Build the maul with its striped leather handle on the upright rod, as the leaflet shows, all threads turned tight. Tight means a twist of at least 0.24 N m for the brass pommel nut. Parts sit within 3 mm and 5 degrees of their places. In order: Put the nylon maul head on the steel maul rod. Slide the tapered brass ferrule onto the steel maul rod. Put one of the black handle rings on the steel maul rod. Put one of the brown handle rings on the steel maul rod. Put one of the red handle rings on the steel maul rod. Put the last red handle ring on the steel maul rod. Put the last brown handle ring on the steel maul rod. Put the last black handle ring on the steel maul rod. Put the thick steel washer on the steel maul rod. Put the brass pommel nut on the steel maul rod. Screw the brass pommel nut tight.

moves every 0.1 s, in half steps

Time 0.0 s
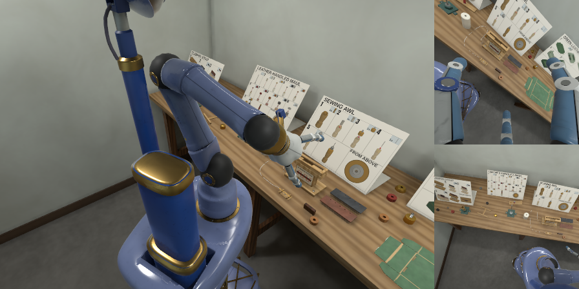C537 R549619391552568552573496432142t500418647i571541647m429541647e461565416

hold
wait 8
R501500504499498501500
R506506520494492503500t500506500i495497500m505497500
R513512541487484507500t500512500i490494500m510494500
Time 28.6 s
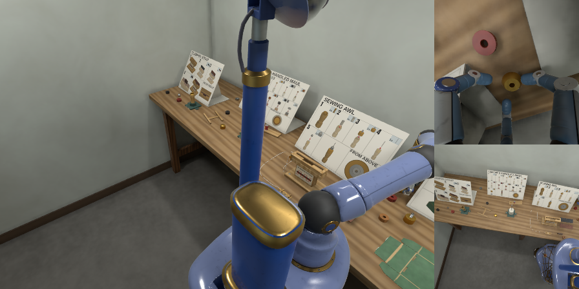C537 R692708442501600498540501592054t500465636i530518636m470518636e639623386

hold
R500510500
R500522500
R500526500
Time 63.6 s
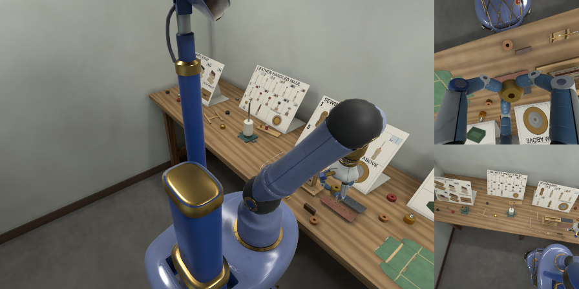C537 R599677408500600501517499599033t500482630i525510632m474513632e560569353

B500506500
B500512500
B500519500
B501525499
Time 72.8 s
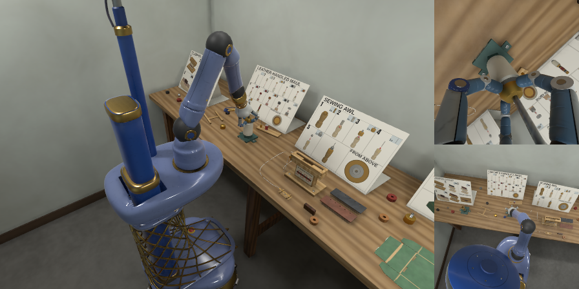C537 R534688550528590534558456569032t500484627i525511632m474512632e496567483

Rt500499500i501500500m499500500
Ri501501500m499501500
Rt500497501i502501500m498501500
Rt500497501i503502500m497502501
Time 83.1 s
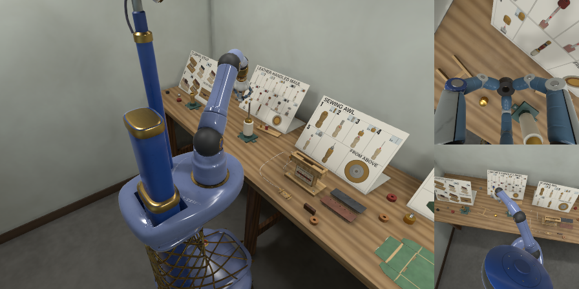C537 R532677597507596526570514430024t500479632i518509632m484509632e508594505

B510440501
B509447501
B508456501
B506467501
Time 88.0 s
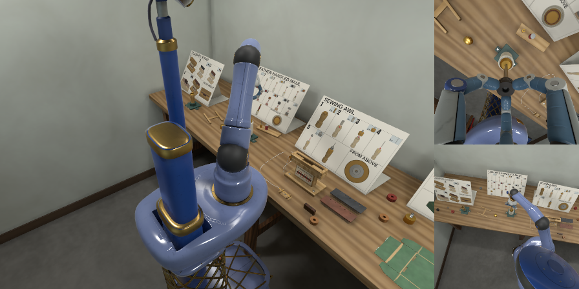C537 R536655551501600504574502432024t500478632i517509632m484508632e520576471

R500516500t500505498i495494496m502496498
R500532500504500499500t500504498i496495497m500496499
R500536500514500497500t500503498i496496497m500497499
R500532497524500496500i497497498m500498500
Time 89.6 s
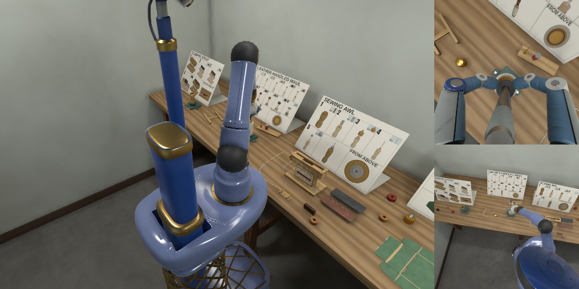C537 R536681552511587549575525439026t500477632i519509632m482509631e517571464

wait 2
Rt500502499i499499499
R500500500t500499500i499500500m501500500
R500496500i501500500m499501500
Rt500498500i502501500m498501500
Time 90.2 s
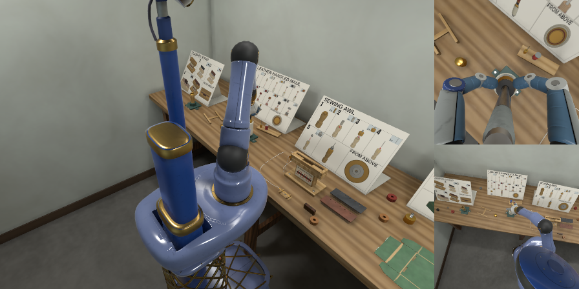C537 R536681552511587548575525439028t500476633i519509633m482509631e517571464

R501496501t500498500i502501500m497501500
Rt500497500i503502500m497501500
Rt500497500i505504500m495503501
Rm496504501
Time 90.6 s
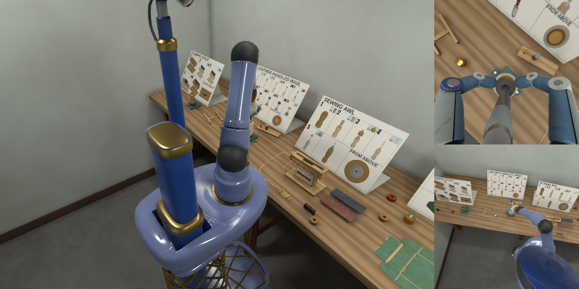C537 R536681552511587548575525439035t500473633i522511632m478511631e517571464

hold
R500496497
R499482490i500501500
R496464479
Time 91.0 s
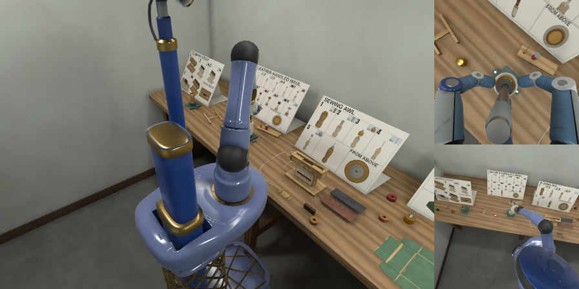C537 R536679551511587548575525439041t500471633i525514632m476514632e517570462

R490456453
R484458428
R486462407
R493466397497502500500
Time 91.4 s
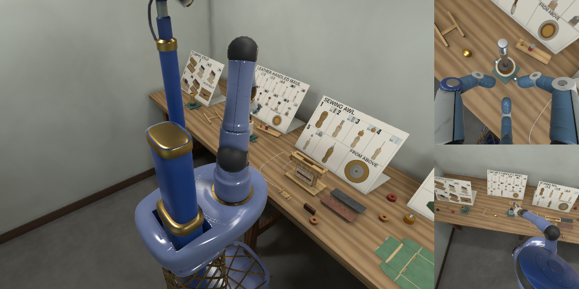C537 R533671538511586549575525439041t500471633i525514632m476514632e514563447

R516478394496508501500
R538488400494516503500
R561498408493522504500
R575504417490526504500
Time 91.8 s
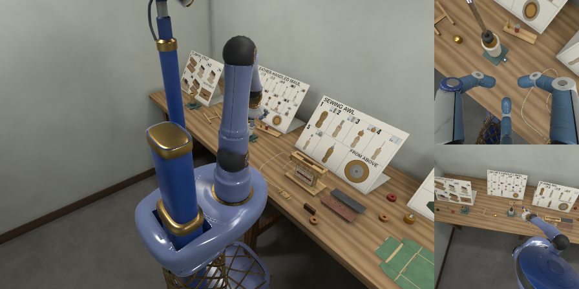C537 R540667517514588546568525431041t500471633i525514632m476514632e510559431

R582506421489530506500
R583508419487532504500
R583506419489534503500
R585506421489536503500
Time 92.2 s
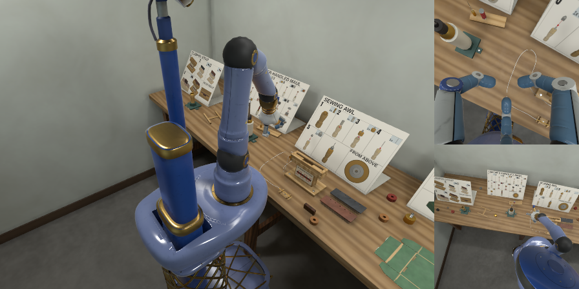C537 R557669500520591536551522416041t500471633i525514632m476514632e510558427

R585508421489536503500
R583508419489534506500
R583506419490532504500
R585506421489532503500
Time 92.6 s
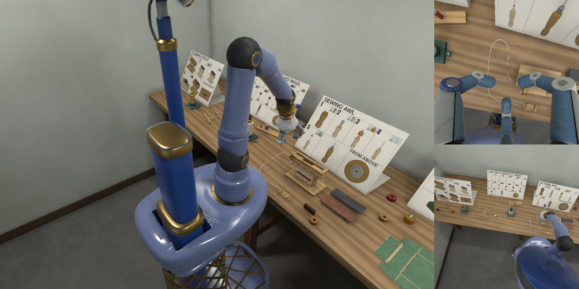C537 R574670483524594524528517406041t500471633i525514632m476514632e513558427

R585508421490530501500
R585508421492526503500
R583508419493522501500
R583508419497522500500
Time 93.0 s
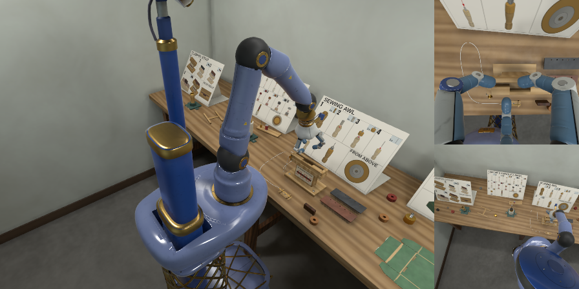C537 R592672466525596514510512401041t500471633i525514632m476514632e520560430

R583508419499522499500
R583508419499524499500
R583508419500528500500e554514500
R583506419500530500500
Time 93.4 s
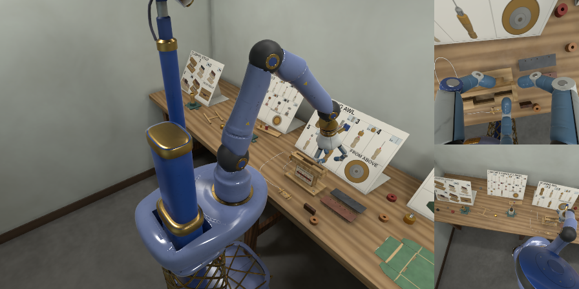C537 R609674449526596510492512401041t500471633i525514632m476514632e531562431

R582506418500530500500
R582508421500530500500
R581508422500532500500
R582508421501532499500
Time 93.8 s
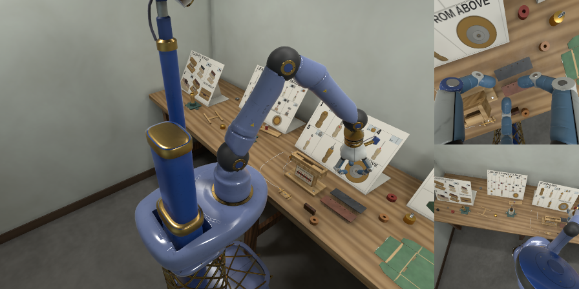C537 R626675432526596505470513405041t500471633i525514632m476514632e544567431

R582510421501530499500
R581514422500530500500
R576530426499530499500
R571546432500528497500
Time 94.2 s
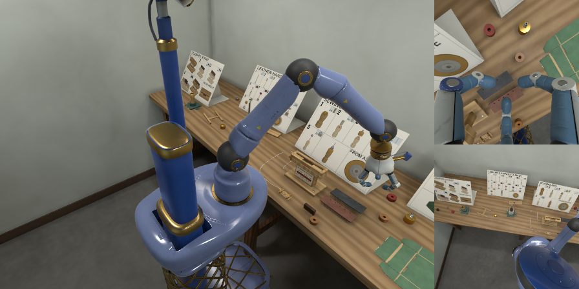C537 R643679415526597499450513414041t500471633i525514632m476514632e558577430

R558566445500518497500
R544580459
R525590475
R514590486
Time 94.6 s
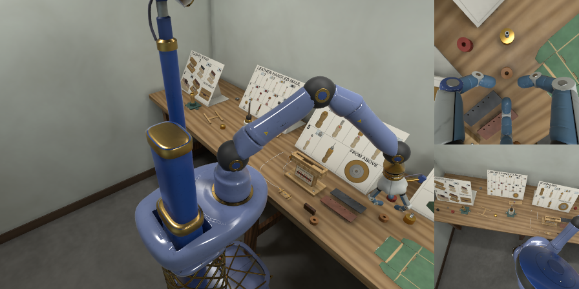C537 R653695406526596497443513419041t500471633i525514632m476514632e571589426

R504572496
R500550500
R499526501500500500500
hold
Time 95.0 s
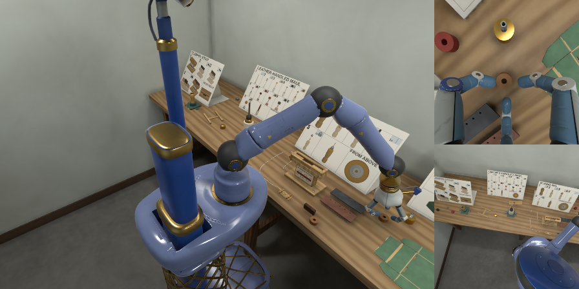C537 R653706405526596497443513419041t500471633i525514632m476514632e576595425

hold
hold
hold
R504510504
R507520507
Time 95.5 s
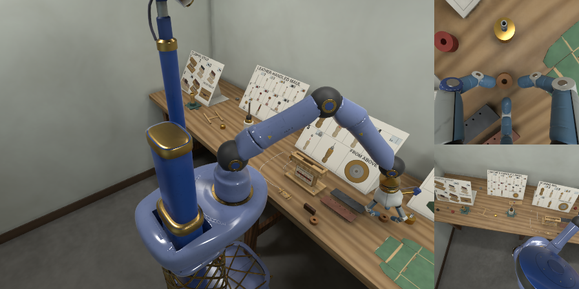C537 R654707405526596497444513419041t500471633i525514632m476514632e576596425

R506526506
R503526503
R500522500
R500518500
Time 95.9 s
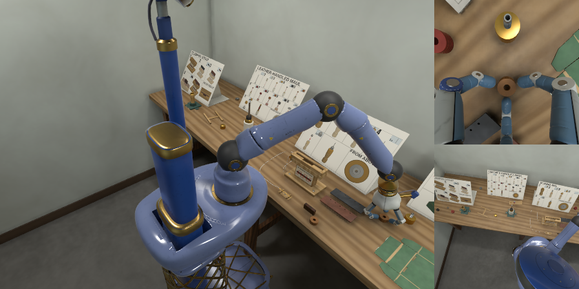C537 R654712406526596497444513418041t500471633i525514632m476514632e579599425

hold
R500502500
Rm499501501
hold
Rt500503500i498499500m502499501
Rt500505500i496498500m504498500
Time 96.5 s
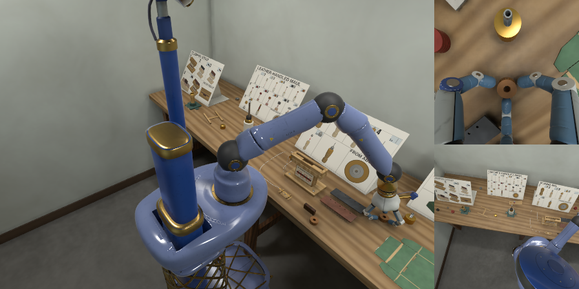C537 R654713406526596497444513418040t500472633i525514632m476514632e579600425

Rt500505500m504498500
Rt500504500i496498500m504498500
Rt500503500i496498500m504498500
Rt500503500i496498500m504498500
Rt500499500i499499500m501500500
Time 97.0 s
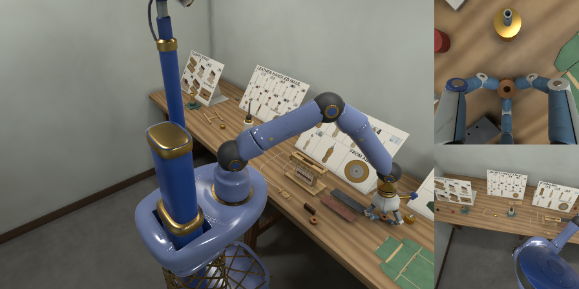C537 R654713406526596497444513418029t500478633i520512633m481511633e579600425

Rt500501498i496497497m504498497
Rt500504497i492495495m508495495
Rt500507496i490495494m509494494
R500498500
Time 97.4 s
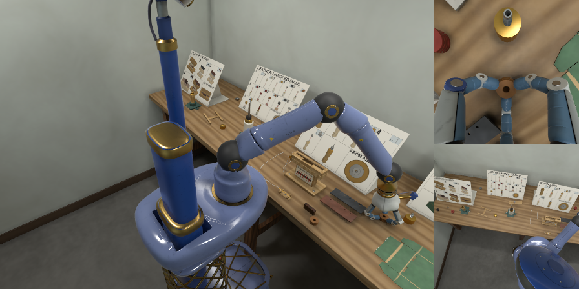C537 R654713406526596497444513418027t500477632i519510632m481510632e579600425

R500482500t500506497
R500460500501498499500i492495495
R500434500501494499500
R500416500499490499500
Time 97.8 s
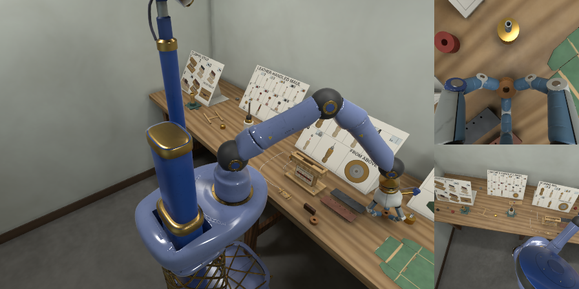C537 R654706406527596498445514418027t500478632i518511632m481510632e576595425

R497402503497486500500e462448493
R493394510500482500500e455446491
R479400524500478500500e448442499
R462412544499476499500
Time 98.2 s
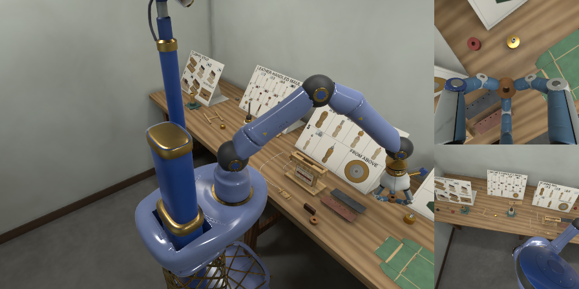C537 R652685409528596501456514411027t500478632i518511631m481510632e566583424

R448432561497472500500
R436450572499472501500
R431466578500474500500
R426476582500474500500
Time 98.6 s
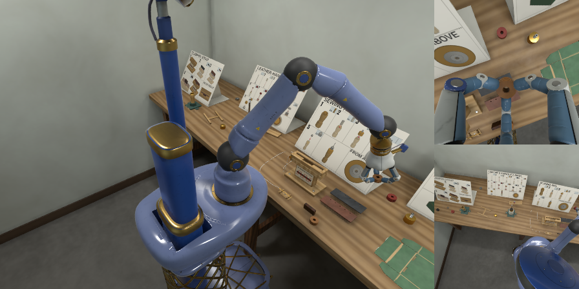C537 R640673423529596505474513404027t500478632i518511631m481510632e552572427

R426480582499476501500i493494496m509495494
R429480582499476501500
R429480582500478500500
R428480583500478500500
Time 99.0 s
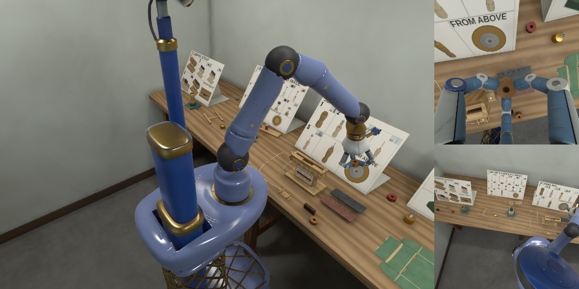C537 R625669440529595509491512401027t500478632i519510632m482510632e539565430

R426480582499478501500
R428480583499480501500
R429480582500482500500
R429480582500484500500
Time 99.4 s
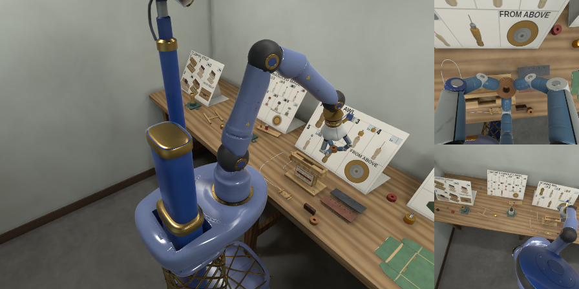C537 R609665458528595512506511401027t500478632i519510632m482510632e527561430

R428480581499486501500
R428480581499486501500
R429480582500482503500
R429480582500480503500
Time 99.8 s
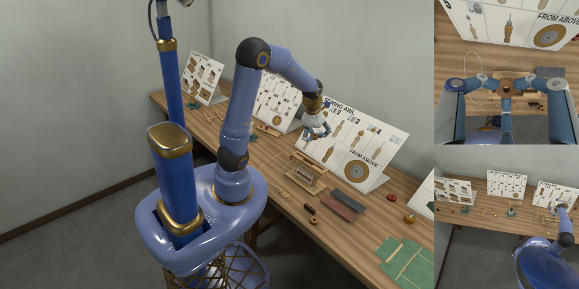C537 R594661475527595514517510402027t500478632i519510632m482510632e519559429

R429480582500478503500
R428478581501478504500
R428478581501476504500
R429480582501474504500
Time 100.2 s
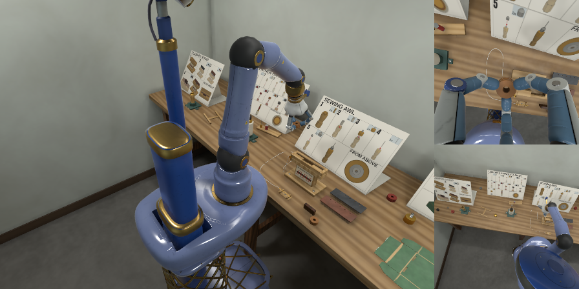C537 R579656492522596518532510406027t500478632i519510632m482510632e515559429

R431480581501472504500
R431480581500472503500
R429480582501474501500
R429480582503474503500
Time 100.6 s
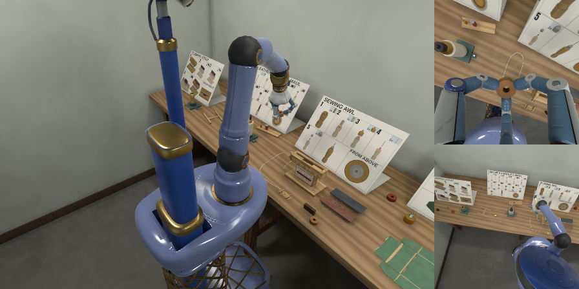C537 R564652509517596522550511414027t500478632i519510632m482510632e514559433

R429482582501474504500
R429484582501474504500
R429488582500476503500m509494494
R429492582501476501500
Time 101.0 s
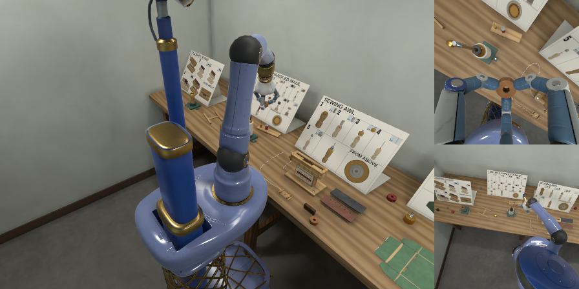C537 R549649527511596524564512424027t500478632i519510632m482510632e516561440

R431498578501480501500
R438502571503484503500
R452502554503488503500
R470502535501492501500
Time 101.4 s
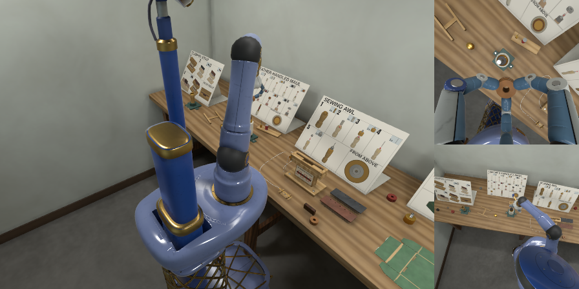C537 R536649542507596526573513433027t500478632i519510632m482510632e517564450

R484500518
hold
hold
R501500499
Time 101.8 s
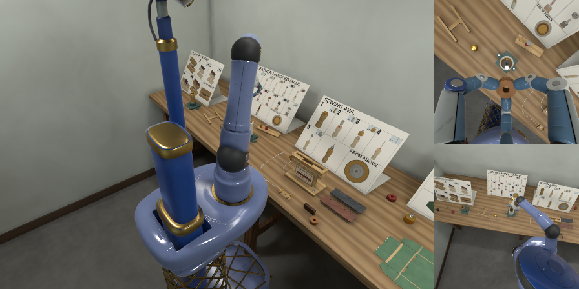C537 R534649544506596526574513434027t500478632i519510632m482510632e517565451

R501500501
R504502513496500501500
R507506527490500504500
R510508535487500504500t500505498i493495496m509493493
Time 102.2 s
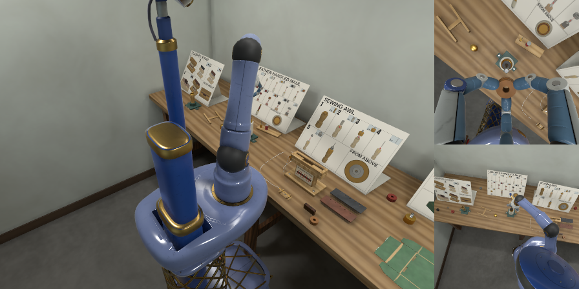C537 R534649547505597523574512434027t500478632i519510632m482510632e519567455

R508508534490500504500
R506510520494500503500
R503514508
R501514501
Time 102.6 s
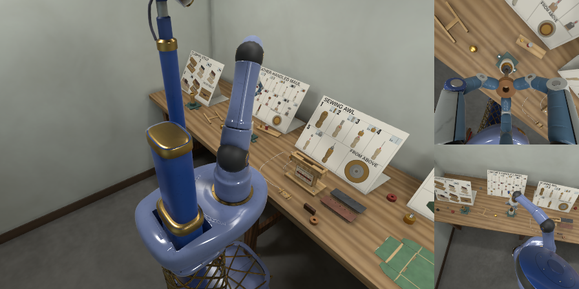C537 R536652551503598517574510433027t500477632i519510632m482509632e521571463

R500514500
R499516499
R500514500
R500508500
